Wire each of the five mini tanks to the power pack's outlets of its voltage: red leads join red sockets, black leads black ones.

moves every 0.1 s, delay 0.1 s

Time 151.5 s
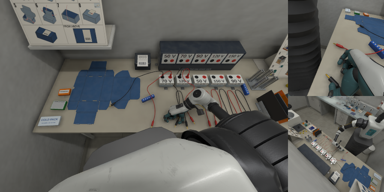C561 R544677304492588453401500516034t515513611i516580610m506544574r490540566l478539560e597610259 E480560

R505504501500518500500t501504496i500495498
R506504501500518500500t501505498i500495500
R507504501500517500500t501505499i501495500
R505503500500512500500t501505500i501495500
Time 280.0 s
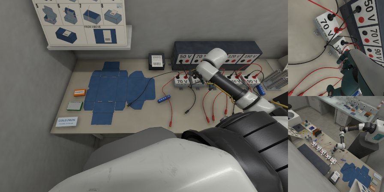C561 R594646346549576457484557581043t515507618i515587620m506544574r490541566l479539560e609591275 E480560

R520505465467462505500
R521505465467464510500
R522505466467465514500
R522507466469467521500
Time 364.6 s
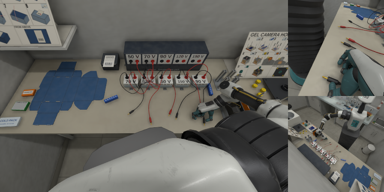C561 R587678308493588454401500516032t516514609i516579609m506544574r490540566l478539560e614585268 E480560

R502503498t500505499i500496500
R503502499t500505499i500495500
R503501500t500505500i500495500
R503500500i501495500
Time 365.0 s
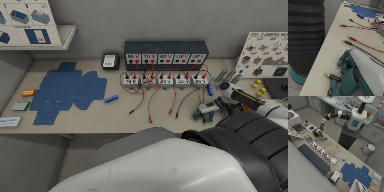C561 R588680307493588454401500516024t516519607i516574608m506544574r490540566l478539560e613587268 E480560

R502500500i501495500
R502500500t501501500i501495500
R503500500t500503500i500495500
R503501499t500503500i500495500
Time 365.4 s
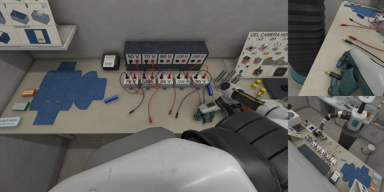C561 R589680307493588454401500516017t517523606i518567608m506544574r490540566l478539560e613587268 E480560

R503500499t500503500i501495500
R502500499t500503500i501495500
R502500500t500503501i501496501
R502500500t500503501i500496501
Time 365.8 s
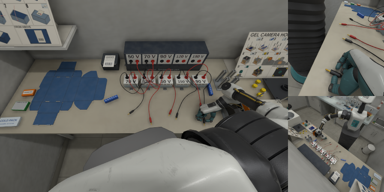C561 R591680307493588454401500516008t518529606i519560607m506544574r490540566l478539560e613588268 E480560

Rt499503501i500496501
R501500499t499504500i500495500
Rt499504500i500495500
Rt500505497i501495497l500500499
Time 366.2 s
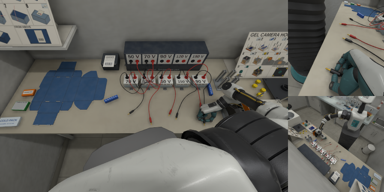C561 R591680307493589454401500516003t518532606i519556608m506544574r490540566l478539560e613588269 E480560

Rt501517490i503485489m500500497r500500497l501500497
Rt503526482i506477480
Rt504530478i506473476m500500497r500500497l501500497
Rm500500497r500500497l501500497
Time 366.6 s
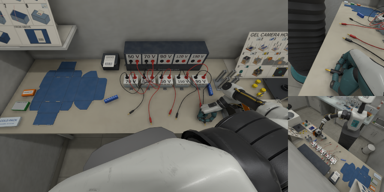C561 R591680307493589454401500516000t518535605i519555607m506544572r490540564l479539558e613588269 E480560

Ri507473477m500500497r500500497
R497490501500494498500m500500497r500500497l500500498
R493473503501483496500m500500497r500500497l500500498
R485457501501473492500t505526480i507473478m500500497l500500498
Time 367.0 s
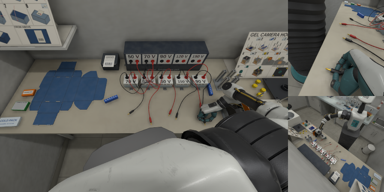C561 R591680307494589454401500514000t517536605i519556608m507544568r490540560l479539555e613587269 E480560

R475449494500468488500t504523483i506476481m500500497r500501497l500501498
R467449487498468484500t504525481i506474479m500500497
R466458490501479481500t505528478i507472476l500501499
R467470495505493480500m500501498r500501499l500501499
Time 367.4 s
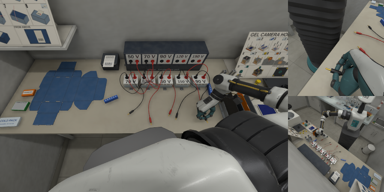C561 R584661305528587458405517473000t517536605i519556608m507544564r490541557l479540552e618566278 E480560

R469479499508502480500
R469482503510507481500t504525481i506474478m500501499r499501499l500501499
R471486512514515483500t503521485i505477482m500501498r499501498l500501498
R474489519517523486500t503518488i505480486m500501497
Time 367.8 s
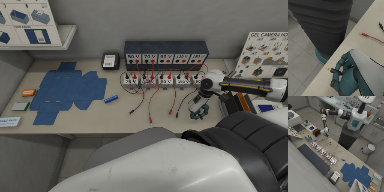C561 R574653306549581466413544478000t517536605i519556608m507545562r490542556l478542551e618568278 E480560

R475491525519528488500t502514491i503483489m500501498r500501499l500501499
R474490532520535491500t502518489i504481487m500500501r500502500
R472489537522542494500t502515491i504483489
R474487541523546497500t503518489i504481487l500499501
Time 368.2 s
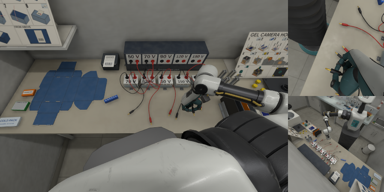C561 R564650316548582467421556524000t517536606i519555608m507546561r490543555l478543549e615581272 E480560

R476487542522548500500t504521486i505479484
R479486543520549504500t504524483i506477481r500500501
R482486542518549507500t504526480i506475478l501500501
R484485542517549509500t505529477i507473475
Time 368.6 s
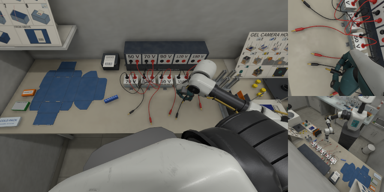C561 R555645332526591468453541578000t517536606i519555608m507546562r490544555l477542550e605599268 E480560

R486486541516549511500
R488486540515549512500t505528478
R490487539514549514500m500500501
R491488537513549515500
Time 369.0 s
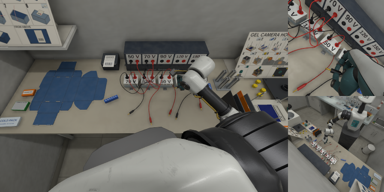C561 R550640347494598481507520598000t517536606i519556608m507546562r490544556l478542551e589615268 E480560

R491489536512548517500
R490491535511549518500
R489494534509548518500
R487497533508549518500
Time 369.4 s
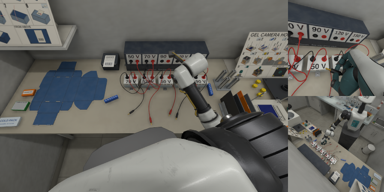C561 R546636362468594508561514578000t517536606i519556608m507546563r490544556l478542551e569625272 E480560

R483501533506549517500
R476508534503550516500
R470516535499547513500
R471526531494536506500
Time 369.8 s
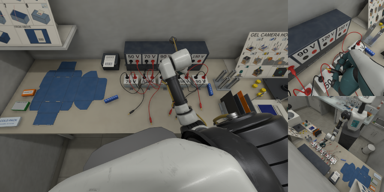C561 R541637374462586534590525537000t517536606i519556608m507546563r490544556l478542551e549628279 E480560

R478529524490522500500t505526480i507473477
R488521513492510498500t504523484i506476481m500500499r500500499l500500499
R496509505496504499500t503519488i505479485
R500500499t504522485i506477482
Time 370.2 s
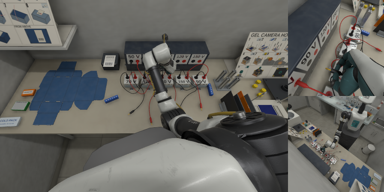C561 R533647384472588538595530500000t517536606i519555608m507546562r490544556l478542550e532623290 E480560

Rt503518488i505481486
Rt502514491i503484489
Rt502513492i503485490
hold
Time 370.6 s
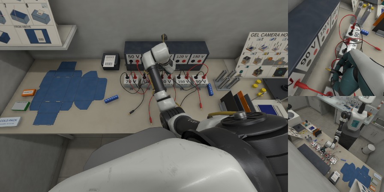C561 R533647384472588537595531500000t517536606i519555608m507546562r490543555l478542550e531623290 E480560

R498499498
hold
hold
hold
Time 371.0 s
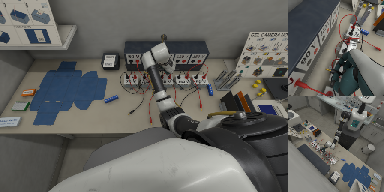C561 R532647384472588537595531500000t517535606i519555608m507546562r490543555l478542550e531623290 E480560

R500505508500501500500
R500512517500503500500
R500518527499505500500
R499519529499507500500t503516491i503484489m500500501l501500501
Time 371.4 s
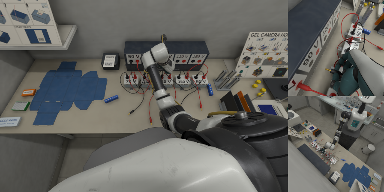C561 R532650388472588538595531498000t517535606i519555608m507546562r490543555l478542550e531622292 E480560

R499515527t503519488i504481486
R499510520t504522486i505479484
R500503513t504524483i506477481
R500500507t504521486i505479484
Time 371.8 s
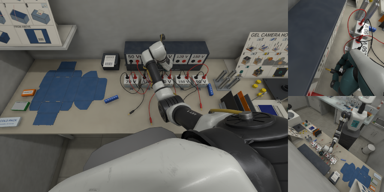C561 R533656398474589538595531492000t517535606i519555608m507546563r490544555l478542551e529616301 E480560

R500498505t503518489i504482487m500500499
R499498504t502514492i503486490
R499498503
hold
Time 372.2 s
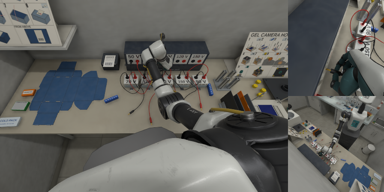C561 R533657400474589538595531492000t517535606i519555608m507546562r490544555l478542551e529614303 E480560

hold
Rt503517490i504483488m500500501
Rt503520487i504480485
R499497502500501500500t504521486i505479484
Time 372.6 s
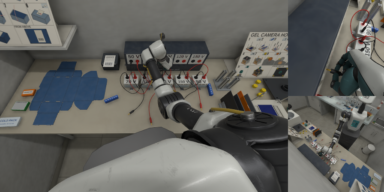C561 R533656400474589538595531493000t517535606i519555608m507546562r490544555l478542551e529614303 E480560

R499497506499503500500t503517490i504483488m500500499l500500499
R499497510499504500500t503519489i504482487
R499497511499505500500t504521486i505479484l500500501
R499497510498507500500t505524483i506477481m500500501l500500501
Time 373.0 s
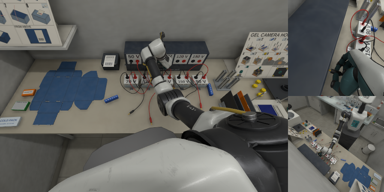C561 R532656402476589538595531489000t516535606i519555608m507546562r490543555l478542550e528612306 E480560

R499496511497511500500t506526481i506475478
R500496512498507500500t507529478i507473475
R501497511502495500500
R501498510t508527480
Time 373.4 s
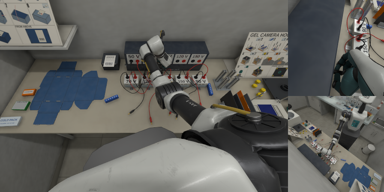C561 R533656405479590537593530479000t513537605i519556608m507546563r490544555l478542551e526607312 E480560

R500499507500501500500t508527479
R499498507498507500500
R500498506499503500500
R500498506501497500500
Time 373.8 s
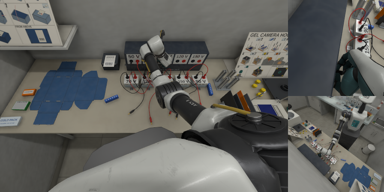C561 R532656406479590538593530480000t513538605i519557608m507546563r490544555l478542551e526606313 E480560

R501498505502496500500
hold
hold
hold
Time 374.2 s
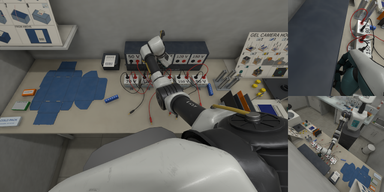C561 R533656405477590538594531484000t513538605i519556608m507546563r490544555l478542551e527608311 E480560

R500498501501495500500t505515491i504483489
R501498498503491500500t500499500i500499500
R500499497t500498500i500502500
R500497497501496500500t500496500i500504500
R502490494t500494500i499507499m500499503r500499502l500499501
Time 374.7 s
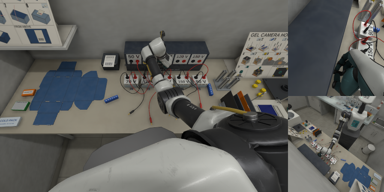C561 R532656404474588539595531492002t513535605i518558608m507546563r490544555l478542551e528611307 E480560

R504480488t503494500i499507499m500499506r500498506l501497503
R506472478t503497501i499504500r500498504l501499504
R505471472t503500501i500501500m500500506r500498506l501499503
R503480477t502501501i500499500m500499505r500499505l501500505
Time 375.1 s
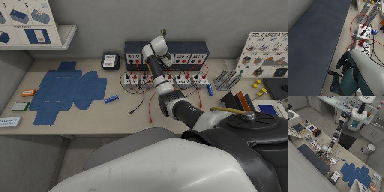C561 R534650400474589538595531492010t515529605i518565608m507544568r490542560l478540554e530614304 E480560

R501490488m500499505r500499505
Rr500500502l500500504
Rr500500501
hold
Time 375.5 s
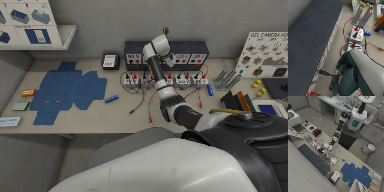C561 R535646395474589538595531492009t517530606i518564608m507543574r490540565l479539559e531617301 E480560

hold
hold
hold
hold
R502484493505494501500t500498500i500501500
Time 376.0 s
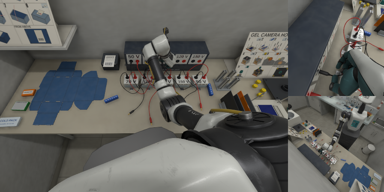C561 R535646395474589538595531492008t517530606i518564608m507543574r490540566l478539560e531617301 E480560

R506470487509486501500
R512466478507472499500t500499500
R515475473501462495500
R518487471495455490500
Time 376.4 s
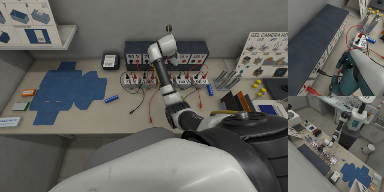C561 R538636388464586535593530523010t517529606i518565608m507543574r490540566l478539560e541622293 E480560

R518495473491453487500
R518500474489453484500
R518502474489453484500
R518504473488453484500
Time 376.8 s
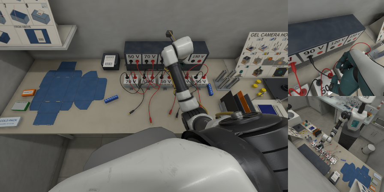C561 R544636379467594506573521565010t517529606i518565608m507543574r490540566l478539560e554623289 E480560

R519505473488454484500
R520505474487454485500
R522506475486454486500
R523506475486454487500
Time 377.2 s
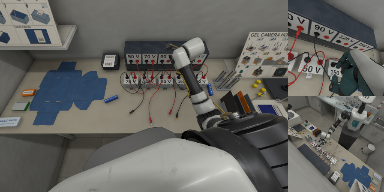C561 R554639367496597475522526594010t517529606i518565608m507543574r490540566l478539560e573619286 E480560

R523507475485453488500
R523508476485453490500
R524508477484453492500
R525509477483454495500
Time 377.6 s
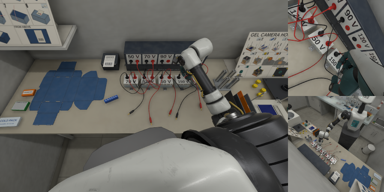C561 R563642358525590464476541588010t517529606i518565608m507543574r490540566l478539560e582614284 E480560

R526510477482454497500
R527512477482453500500
R527514478482454504500
R528516479481455509500
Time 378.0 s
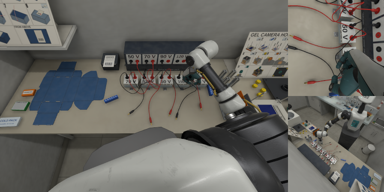C561 R574646350549581467435559548010t517529606i518565608m507543574r490540566l478539560e592608283 E480560

R530519479480457514500
R531524480481461521500
R531529482482467527500
R525531486486481529500
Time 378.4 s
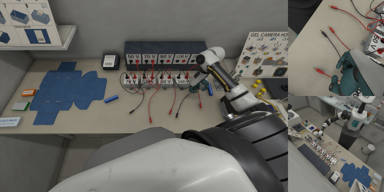C561 R585654343548584474412548492010t517529606i518565608m507543574r490540566l478539560e599601283 E480560

R518530490489496527500
R513529493491505523500
R510527494491512520500
R505523496491518516500
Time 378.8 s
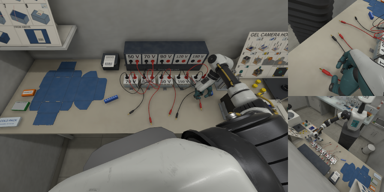C561 R592666339519591463403513482010t517529606i518565608m507543574r490540566l478539560e596600287 E480560

R502516497491518510500
R499508498495511505500
R499501498498504501500
R499498498
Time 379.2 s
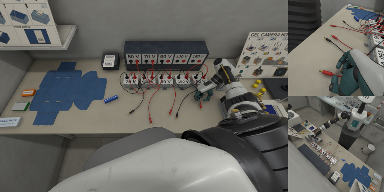C561 R592672337500588453400500500010t517529606i518565608m507543574r490540566l478539560e590602294 E480560

hold
R500499497501500499500
R500504490505499499500
R500509482508499500500
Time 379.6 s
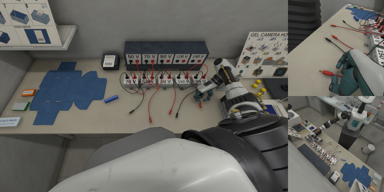C561 R592673337500589454400500500010t517529606i518565608m507543574r490540566l478539560e591602294 E480560

R499512480508499500500
R499513485
R498512492
R498509497
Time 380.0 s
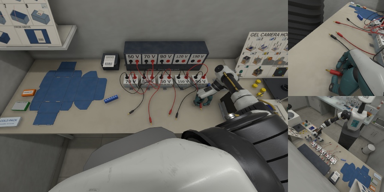C561 R592678332501592461400501499010t517529606i518565608m507543574r490540566l478539560e597602285 E480560

R498504500
hold
hold
hold
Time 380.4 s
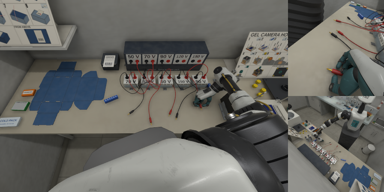C561 R592680331501592461400500499010t517529606i518565608m507543574r490540566l478539560e596603285 E480560

Rt500505500i500495500
hold
Ri500495500
Ri500495500
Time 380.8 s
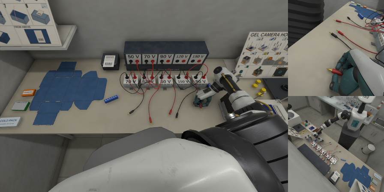C561 R592680331501592461400500499004t517533606i518561608m507543574r490540566l478539560e596603285 E480560

Rt500501500i500495500
Rt500502500i500495500
Rt501504497i501495497
Rt502516490i503485489m500500497r500500498l501500498
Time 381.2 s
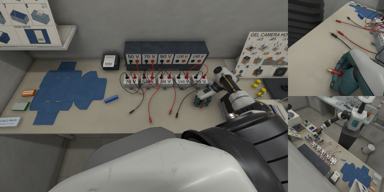C561 R592680331501592461400500499001t517534606i518556608m507543574r490540566l478539560e596603285 E480560

Rt504526481i506477480r500500497
Rt504527479i506475478m500500497r500500497l501500497
Rt505528479i506473477m500500497r500500497
Rm500500497r500500497l500500498
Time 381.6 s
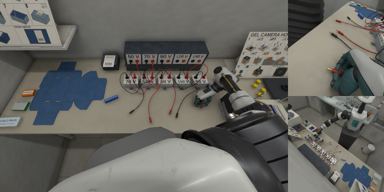C561 R592680331501592461400500499000t518537605i519556607m507543571r490540563l479540557e596603285 E480560

Rm500500497r500500497l500500498
Ri507472476m500500497r500500497l500500498
hold
Rm500500497r500501498l500501498
hold
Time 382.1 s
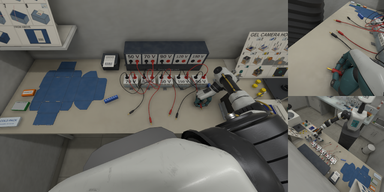C561 R592680331501592461400500499000t518537605i519557608m507544565r490540558l479540553e596603285 E480560

hold
R494489502503493493500m500501498r499501498l500501498
R488479505506487487500
R480471505508485482500
R474469501509488482500r500502499
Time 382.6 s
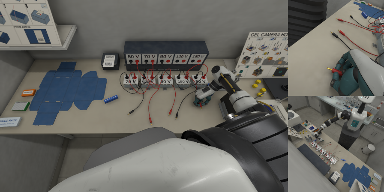C561 R591677332511593465401508491000t518537605i519557608m507544563r490541556l478541551e598602282 E480560

R469469498510491482500
R467468497511492483500
R464465497515500481500
R458460497520510480500
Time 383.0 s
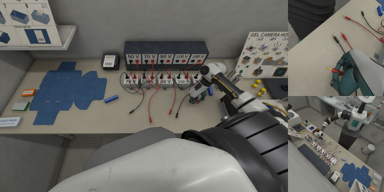C561 R580664333539590482409536481000t518538605i518557608m507545563r490543556l478541551e604598275 E480560

R458459499523522482500
R465463505524534487500t504526480i508471474
R476471511524543493500
R484478515522547498500
